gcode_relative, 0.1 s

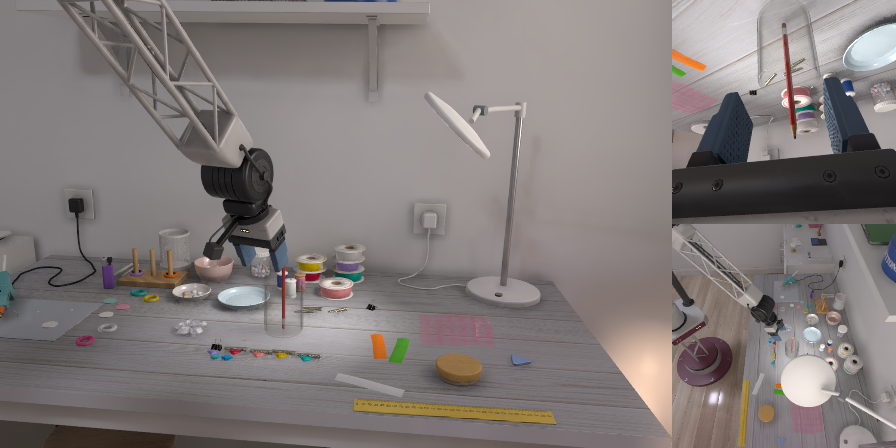R 792 359 176, 37 17 -91, -43 90 0, 61. Camera 254 -513 507, 61 75 -25, 78 -63 2

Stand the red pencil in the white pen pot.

G91 G1 X14.3 Y7.4 Z-8.7 A0.0 B0.0 C0.0 S41.9
